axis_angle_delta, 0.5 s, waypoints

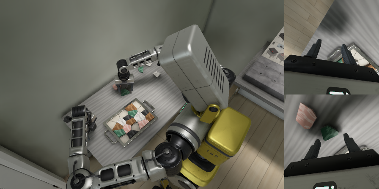R 522 -64 851, -1 0 -100, -71 -70 0, 68. L 460 279 882, -1 0 -100, 32 -95 0, 59. Base. Camera 16 412 1766, 35 -46 -82, -79 -62 0

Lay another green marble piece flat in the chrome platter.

right position: 0.7 -0.5 -0.3; rotation: -0.10 -0.08 -0.99 4.1
left position: 0.0 0.0 0.0
base: 0.0 0.0 0.0
